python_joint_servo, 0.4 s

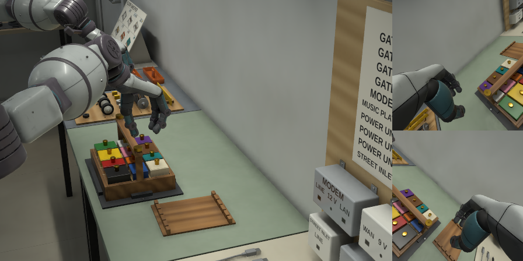R joints 151 63 -105 122 80 -67 49, 678 -222 1105, 1 0 -100, 97 23 1, 37, tips 21 30 153, 34 87 154, 9 86 155. L joints 149 62 -103 121 79 -67 49, 683 214 1106, 1 0 -100, -97 24 -1, 36, tips 22 -30 153, 34 -86 154, 9 -86 154. Torso joints 376. Base. Camera 364 -1605 1708, 29 87 -40, 95 -32 -2
right.servo_j([2.643, 1.099, -1.837, 2.128, 1.393, -1.169, 0.857])
right.gripper.move(0.037)
right.move_thumb(0.021, 0.030, 0.153)
right.move_index(0.034, 0.087, 0.154)
right.move_middle(0.009, 0.086, 0.155)
left.servo_j([2.604, 1.087, -1.795, 2.116, 1.386, -1.170, 0.852])
left.gripper.move(0.036)
left.move_thumb(0.022, -0.030, 0.153)
left.move_index(0.034, -0.086, 0.154)
left.move_middle(0.009, -0.086, 0.154)
torso.move(0.376)
base.move(0.000, 0.000, 0.000)

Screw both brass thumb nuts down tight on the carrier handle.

right.gripper.move(0.036)
right.move_middle(0.009, 0.087, 0.155)
left.servo_j([2.603, 1.091, -1.796, 2.119, 1.385, -1.170, 0.850])
left.move_thumb(0.021, -0.030, 0.153)
